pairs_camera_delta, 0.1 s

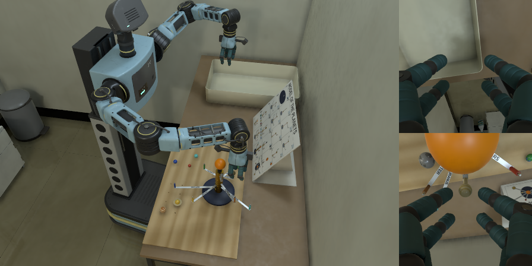R 151 152 1255, 8 72 68, 34 -67 66, 29, tips 19 -22 131, 19 23 131, -19 22 131, -19 -22 131. L 142 -373 1637, 0 70 71, -34 67 -66, 43, tips 19 30 131, 19 -29 131, -19 -29 131, -19 29 131. Base. Camera 1175, 0 -70 -71

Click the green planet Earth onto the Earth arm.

R: position x=+3 y=-32 z=+4 rotation rx=-0.4 ry=-0.4 rz=-2.4 grip=-1 thumb thumb_x=+0 thumb_y=+0 thumb_z=+0 index index_x=+0 index_y=+0 index_z=+0 middle middle_x=+0 middle_y=+0 middle_z=+0 ring ring_x=+0 ring_y=+0 ring_z=+0 | L: position x=+0 y=+0 z=+0 rotation rx=+0.0 ry=+0.1 rz=-0.1 grip=+1 thumb thumb_x=+0 thumb_y=+0 thumb_z=+0 index index_x=+0 index_y=+0 index_z=+1 middle middle_x=+0 middle_y=+0 middle_z=+1 ring ring_x=+0 ring_y=+0 ring_z=+1 | base forward=+0 left=+0 turn_left=+0.0
